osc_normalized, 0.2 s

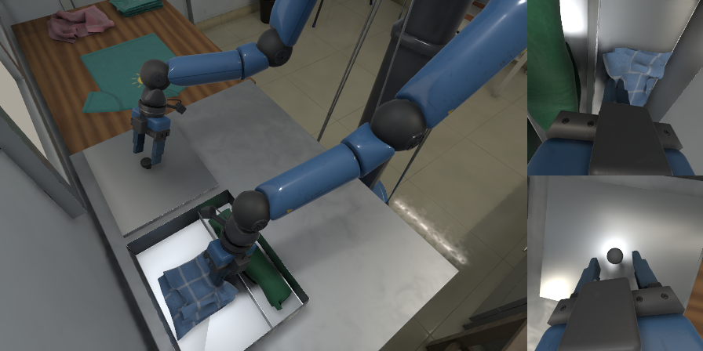R 604 -372 59, 46 8 -88, 17 -99 0, 60. L 688 14 24, 44 -8 -90, 88 -17 44, 4. Base. Camera 787 235 729, -43 -39 -81, -69 72 2

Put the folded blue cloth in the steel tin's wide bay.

[0.000, 0.000, 0.000, 0.000, 0.000, 0.000, -0.28, 0.000, 0.000, 0.000, 0.000, 0.000, 0.000, 0.62, 0.000, 0.000, 0.000]
